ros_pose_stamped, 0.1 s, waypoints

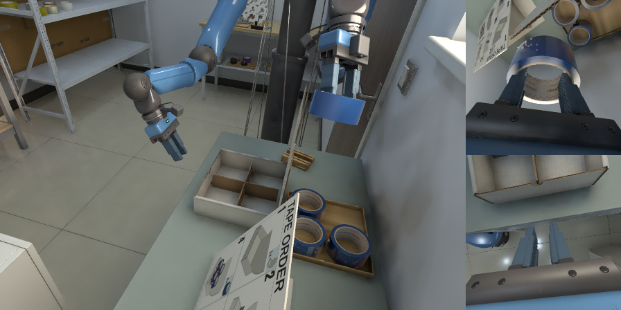R 656 -234 103, 0 50 -87, 100 0 0, 22. L 719 152 381, 52 12 -85, -62 74 -27, 50. Base. Camera 1283 68 607, -79 -17 -59, -26 96 7
right_pose: {position: {x: 0.6559, y: -0.2337, z: 0.1028}, orientation: {x: -0.683, y: -0.684, z: -0.183, w: 0.182}}
right_gripper: {position: 0.0219}
left_pose: {position: {x: 0.7195, y: 0.1522, z: 0.3808}, orientation: {x: -0.358, y: 0.892, z: -0.041, w: 0.274}}
left_gripper: {position: 0.0502}
base: {forward: 0.0000, left: 0.0000, turn_left: 0.000}

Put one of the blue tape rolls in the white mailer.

right_pose: {position: {x: 0.6557, y: -0.2340, z: 0.1030}, orientation: {x: -0.683, y: -0.684, z: -0.182, w: 0.182}}
left_pose: {position: {x: 0.7197, y: 0.1031, z: 0.4074}, orientation: {x: -0.359, y: 0.890, z: -0.044, w: 0.277}}
left_gripper: {position: 0.0534}
base: {forward: -0.0001, left: 0.0002, turn_left: 0.000}
